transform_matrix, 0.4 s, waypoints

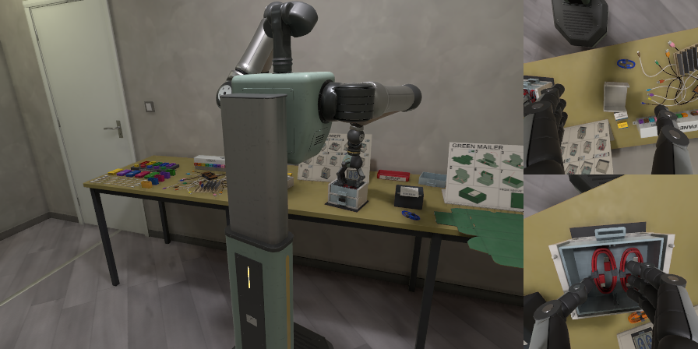R 547 -52 105, 0 7 -100, 1 100 7, 50, tips 0 -35 144, 23 32 147, 0 33 147, -23 31 147. L 403 329 336, 0 1 -100, 0 100 1, 126, tips 0 76 145, 23 -74 147, 0 -74 147, -23 -74 147. Base. Camera -846 -594 659, 75 58 -32, 60 -80 -4
right matrix: -1.000 0.013 0.001 0.547 0.014 0.998 0.069 -0.052 0.000 0.069 -0.998 0.105; gripper: 0.050; thumb: 0.000 -0.035 0.144; index: 0.023 0.032 0.147; middle: 0.000 0.033 0.147; ring: -0.023 0.031 0.147
left matrix: -1.000 -0.004 0.004 0.403 -0.004 1.000 0.005 0.329 -0.004 0.005 -1.000 0.336; gripper: 0.126; thumb: 0.000 0.076 0.145; index: 0.023 -0.074 0.147; middle: 0.000 -0.074 0.147; ring: -0.023 -0.074 0.147
base: 0.000 0.000 0.000

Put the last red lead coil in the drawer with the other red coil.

right matrix: -1.000 0.016 0.007 0.545 0.017 0.995 0.099 -0.034 -0.006 0.100 -0.995 0.106; gripper: 0.047; thumb: 0.000 -0.033 0.145; index: 0.023 0.032 0.146; middle: 0.000 0.032 0.147
left matrix: -1.000 -0.004 0.004 0.403 -0.004 1.000 0.006 0.330 -0.004 0.006 -1.000 0.336
